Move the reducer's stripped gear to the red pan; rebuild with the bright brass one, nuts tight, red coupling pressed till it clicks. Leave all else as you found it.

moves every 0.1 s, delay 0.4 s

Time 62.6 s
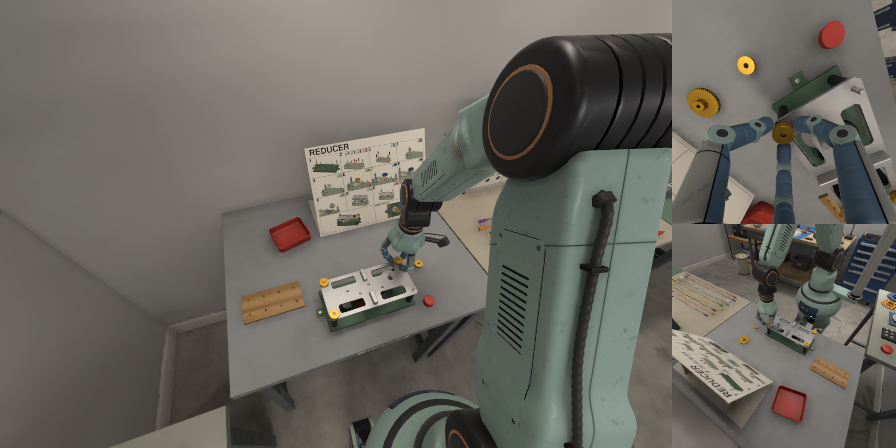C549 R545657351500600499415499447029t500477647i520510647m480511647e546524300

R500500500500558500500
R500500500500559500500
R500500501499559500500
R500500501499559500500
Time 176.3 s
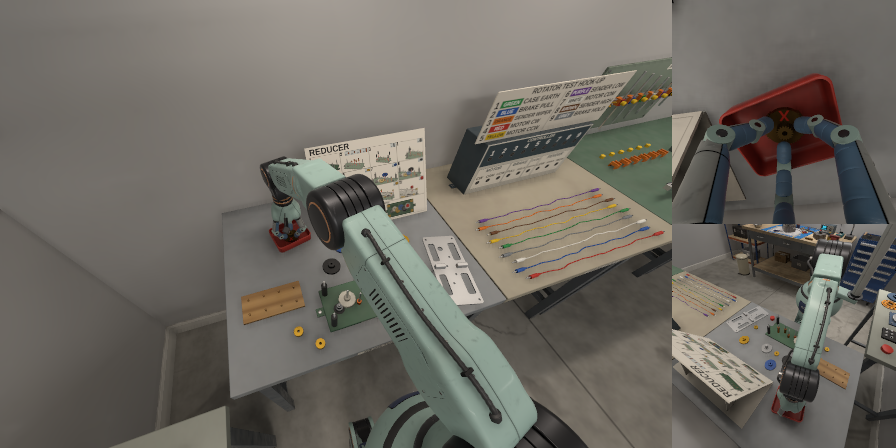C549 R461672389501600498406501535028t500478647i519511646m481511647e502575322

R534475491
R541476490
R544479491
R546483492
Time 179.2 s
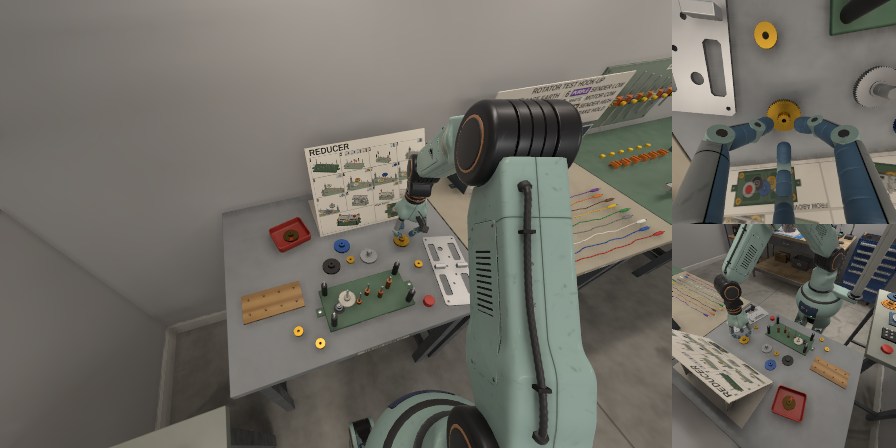C549 R556665384500600499406500535028t500478647i519511646m481511647e552544320

R500506500t500505500i496498500m504497500
Rt500505500i496498500m504497500
Rt500505500m504498500
Rt500500499i501500500m505498500
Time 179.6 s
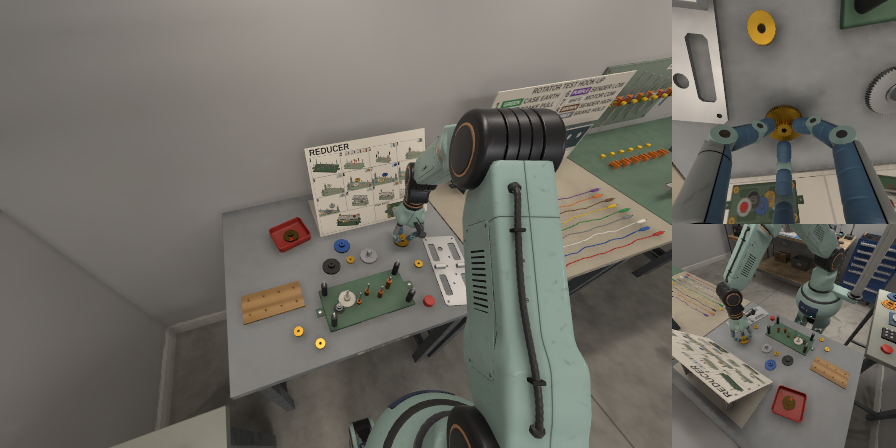C549 R556672384500600499406500535022t500481647i517509646m483510647e552547323

Rt500505497i495497497m506497496
Rt500510495i488493493m512493493
hold
Rm510494494
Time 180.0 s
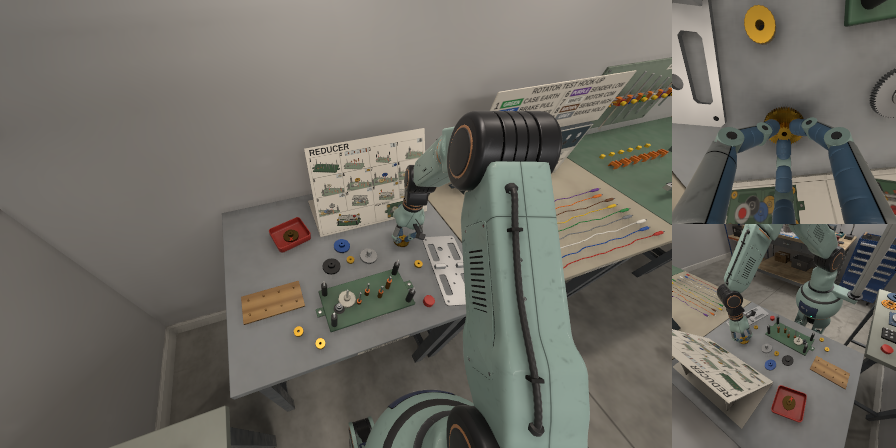C549 R556673384500600499406500535014t500486647i514508647m487507647e552548323

R500499500i489493494
R500496500
R500493500m510493494
R500492499
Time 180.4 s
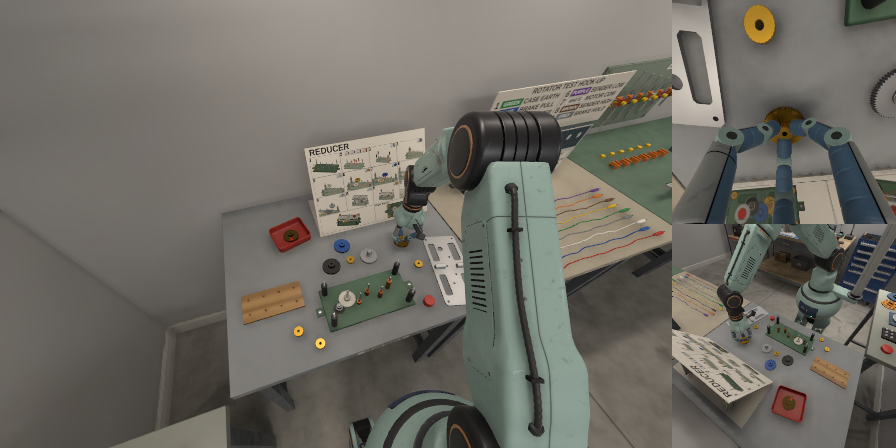C549 R556673384500600499406500535012t500487646i513508646m489507646e552548323

R500492499t500510495i488492493
R500495500t500511495i487492493m512492493
Rt500512494i485491492m513492492
Ri484490491m514491491
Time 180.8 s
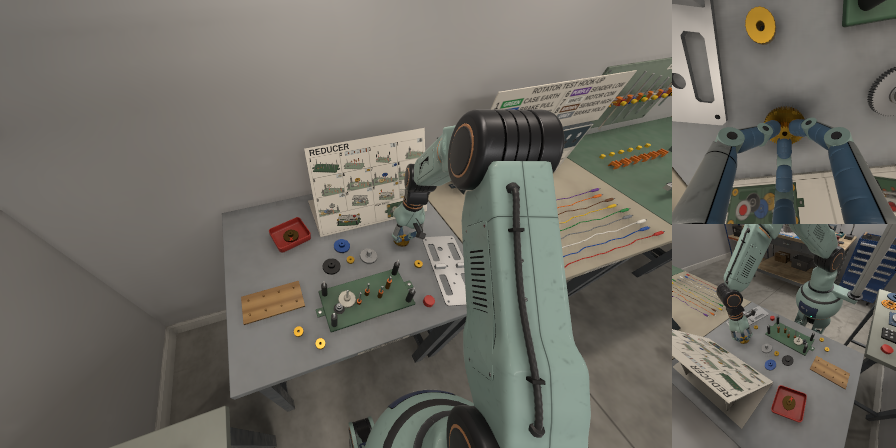C549 R556672384500600499406500535012t500487646i513508646m489507646e552547323

R500499500
R499499499i485490491
R492497494t500513493
R484494488500498500500
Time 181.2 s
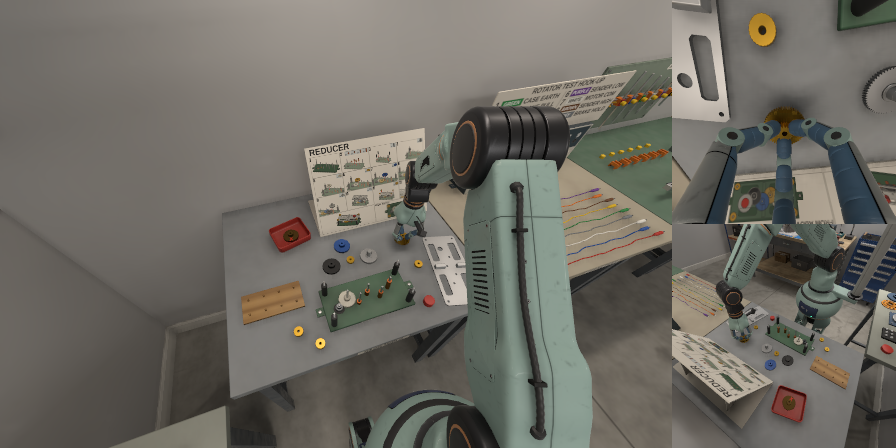C549 R556670384500600499406500535011t500487646i513508646m489507646e552546322

R474488479500497500500
R468483470500497500500
R467478466500498500500
R468476465499498500500
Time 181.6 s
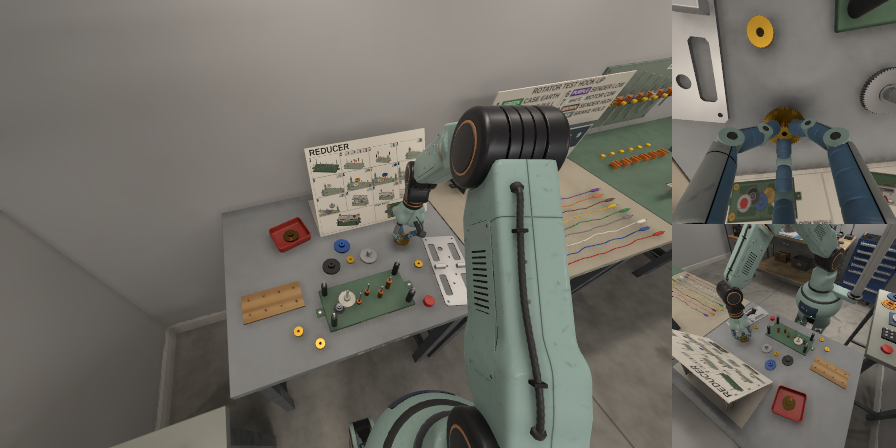C549 R555669383500600499406500535011t500487646i512507646m489506646e551545321

R469476464499497500500
R470476462
R472477461499498501500
R474480460499497501500
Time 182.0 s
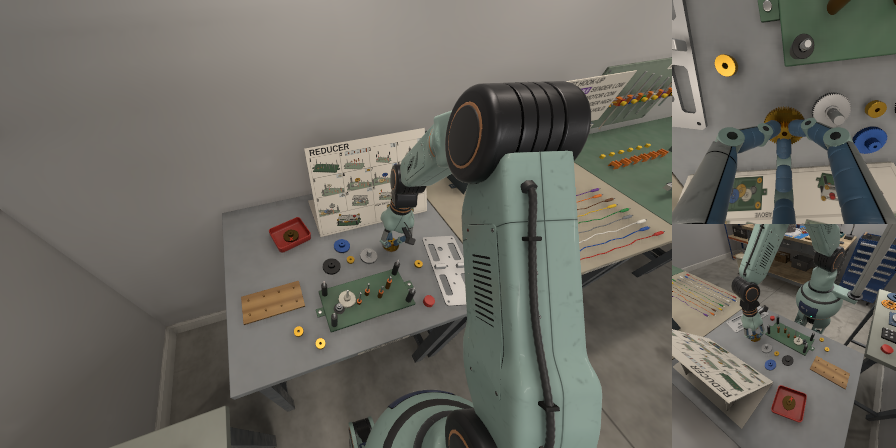C549 R542662371500600500405500532011t500487646i512507646m489506646e544535312

R476485457499497500500
R477491455499497500500
R481501456
R485509461499498501500
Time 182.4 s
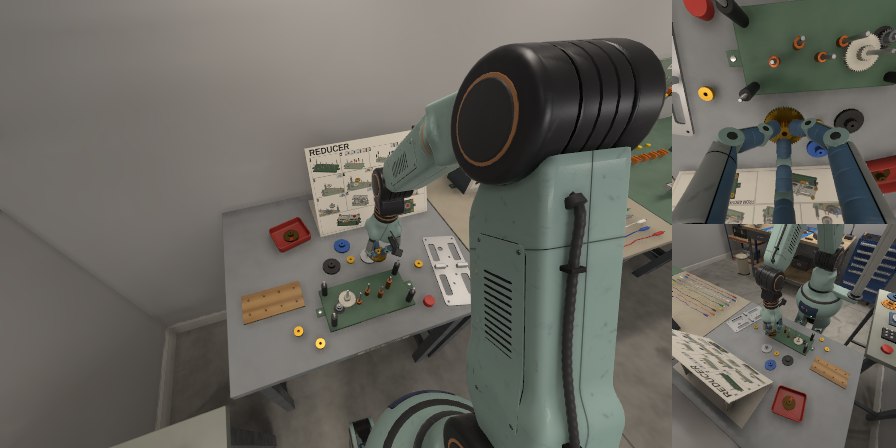C549 R529652355500600500404500528011t500487646i512507646m489506646e539523298

R491513474
R496513486500498500500
R499508494500499500500
hold
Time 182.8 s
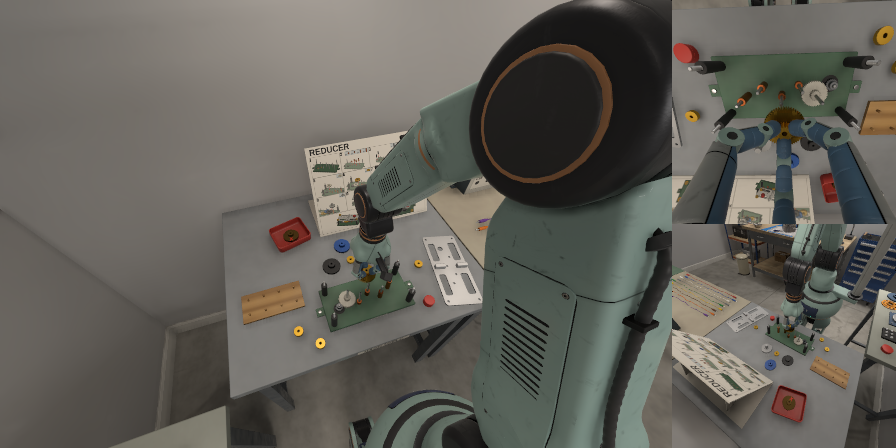C549 R518649333501600500403501524011t500487646i512507646m489506646e536516285

hold
hold
R499501500
R499503500
